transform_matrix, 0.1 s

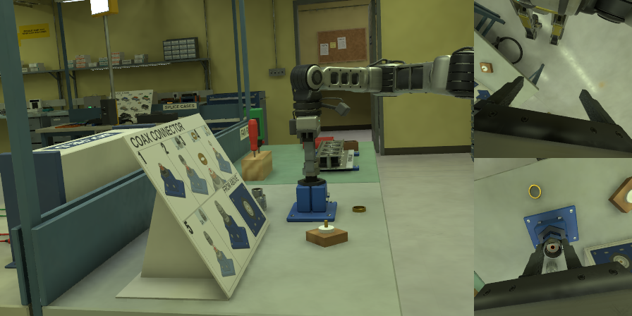R 311 -460 119, 0 0 -100, 58 81 0, 35. L 246 133 379, 0 0 -100, 0 100 0, 110. Camera 954 638 347, -38 -91 -15, -92 39 -7
right matrix: -0.812 0.584 0.004 0.311 0.584 0.812 -0.001 -0.460 -0.003 0.002 -1.000 0.119; gripper: 0.035
left matrix: -1.000 -0.002 0.001 0.246 -0.002 1.000 -0.001 0.133 -0.001 -0.001 -1.000 0.379; gripper: 0.110

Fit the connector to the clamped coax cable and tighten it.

right matrix: -0.812 0.584 0.004 0.311 0.584 0.812 0.000 -0.460 -0.003 0.002 -1.000 0.113; gripper: 0.023
left matrix: -1.000 -0.003 0.001 0.246 -0.003 1.000 -0.001 0.133 -0.001 -0.001 -1.000 0.379
